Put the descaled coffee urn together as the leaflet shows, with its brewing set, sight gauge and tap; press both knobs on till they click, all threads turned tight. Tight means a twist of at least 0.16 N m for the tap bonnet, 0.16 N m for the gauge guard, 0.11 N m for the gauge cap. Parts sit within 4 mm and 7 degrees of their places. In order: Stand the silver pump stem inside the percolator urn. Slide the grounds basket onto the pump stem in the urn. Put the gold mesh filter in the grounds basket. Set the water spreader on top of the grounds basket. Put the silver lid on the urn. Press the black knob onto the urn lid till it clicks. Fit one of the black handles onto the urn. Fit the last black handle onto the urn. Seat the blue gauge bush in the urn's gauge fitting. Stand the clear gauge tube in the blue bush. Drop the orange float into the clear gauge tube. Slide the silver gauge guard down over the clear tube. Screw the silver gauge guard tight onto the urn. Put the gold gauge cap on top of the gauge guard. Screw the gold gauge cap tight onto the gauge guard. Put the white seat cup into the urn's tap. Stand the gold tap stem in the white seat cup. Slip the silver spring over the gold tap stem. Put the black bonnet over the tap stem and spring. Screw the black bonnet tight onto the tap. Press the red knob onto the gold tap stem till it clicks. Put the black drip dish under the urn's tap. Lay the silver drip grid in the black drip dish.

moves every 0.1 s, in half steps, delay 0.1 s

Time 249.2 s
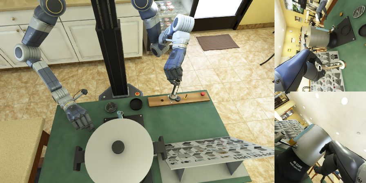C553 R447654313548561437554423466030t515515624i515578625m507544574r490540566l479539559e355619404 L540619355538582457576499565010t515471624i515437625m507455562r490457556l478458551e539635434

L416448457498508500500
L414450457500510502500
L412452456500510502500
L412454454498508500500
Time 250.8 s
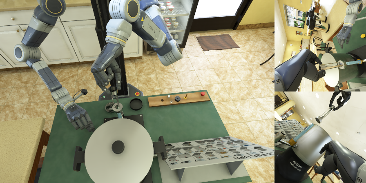C553 R447654313548561437554423466030t515515624i515578625m507544574r490540566l479539559e355619404 L480591323528582451587499549010t515471624i515437625m507455562r490457556l478458551e536603382

hold
hold
hold
hold
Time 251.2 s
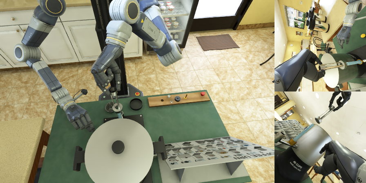C553 R447654313548561437554423466030t515515624i515578625m507544574r490540566l479539559e355619404 L480592323528582450588500548010t515471624i515437625m507455562r490457556l478458551e536604383

hold
L502498502
hold
hold
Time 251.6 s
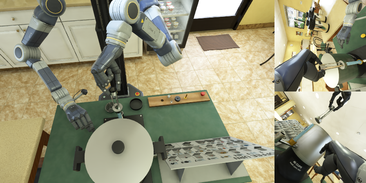C553 R447654313548561437554423466030t515515624i515578625m507544574r490540566l479539559e355619404 L480592323528582450588500548010t515471624i515437625m507455562r490457556l478458551e536604383

hold
hold
hold
hold
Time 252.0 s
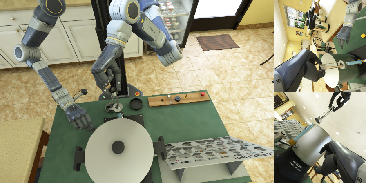C553 R447654313548561437554423466030t515515624i515578625m507544574r490540566l479539559e355619404 L480592323528582450587500548010t515471624i515437625m507455562r490457556l478458551e536604383

hold
L502500504
L502502504
L502504504
